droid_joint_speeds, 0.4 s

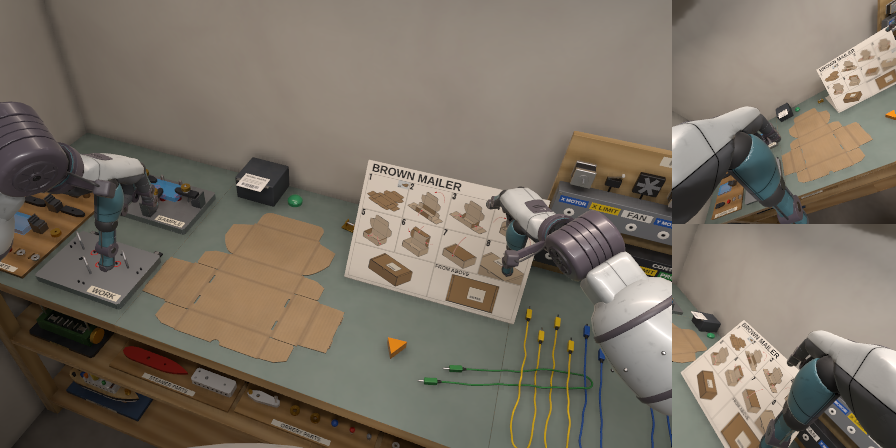R joints 88 52 -51 105 52 -57 29, 846 -213 304, 37 13 -92, 86 32 40, 83, tips 21 -14 152, 22 125 154, 8 55 93. L joints 81 71 -18 125 77 -103 40, 564 386 427, 0 0 -100, -100 0 0, 83, tips 22 14 152, 22 -126 154, 8 -54 93. Torso joints 471. Base. Camera 35 -51 1009, 72 15 -68, 23 -97 3

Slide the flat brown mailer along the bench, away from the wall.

[0.10, -0.04, -0.07, -0.03, 0.12, -0.09, -0.06, 0.30, 0.000, 0.000, 0.000, 0.000, 0.000, 0.000, 0.000, 0.000, 0.000, 0.00, 0.00, 0.00, 0.00, 0.00, 0.00, 0.00, 0.30, 0.000, 0.000, 0.000, 0.000, 0.000, 0.000, 0.000, 0.000, 0.000, -0.001, 0.000, 0.000, 0.000]
